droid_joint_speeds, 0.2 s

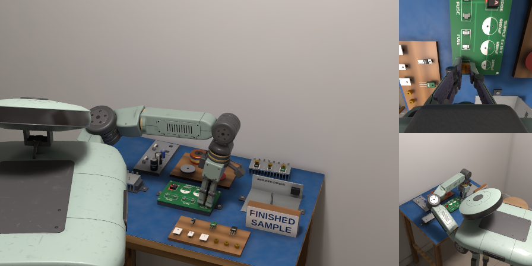R joints 16 116 83 93 63 106 1, 439 -425 45, 7 17 -98, 92 -39 0, 14. Torso joints 456. Base. Camera -1176 -224 1157, 87 -9 -48, -8 -100 4

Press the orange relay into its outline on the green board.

[-0.01, -0.01, 0.01, 0.02, 0.01, -0.01, 0.00, 1.00, 0.000, 0.000, 0.000, 0.00]
